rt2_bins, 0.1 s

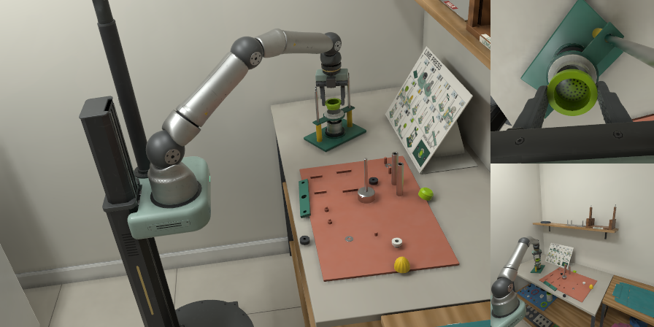R 613 352 147, 0 0 -100, 97 -26 0, 57. Base. Camera 310 -1445 1086, -2 84 -54, 99 -6 -13

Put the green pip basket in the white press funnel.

0 128 128 128 128 128 128 144 128 128 128
